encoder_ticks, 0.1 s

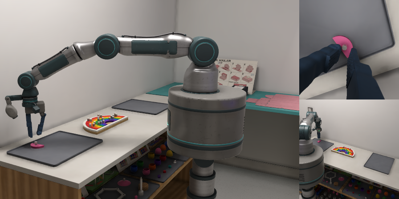R joints -9 82 37 0 60 71, 778 114 828, 0 0 -100, 88 47 -1, 18. Torso joints 289. Base. Camera 86 1471 1332, 11 -97 -23, -99 -12 2
1951,2983,2474,2048,2735,2851,18,289,0,0,2048

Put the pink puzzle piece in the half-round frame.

1949,2986,2469,2048,2737,2853,18,289,0,0,2048
